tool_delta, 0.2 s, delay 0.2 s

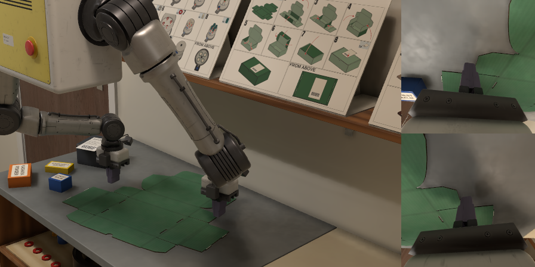R 61 819 1631, 0 100 0, 83 0 -56, 0. L -272 818 1857, 0 100 0, 82 0 -57, 0. Base. Camera 855, 0 34 94, 100 -1 0

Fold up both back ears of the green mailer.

R501493524500500500501 L501507524500500500500 B500500500
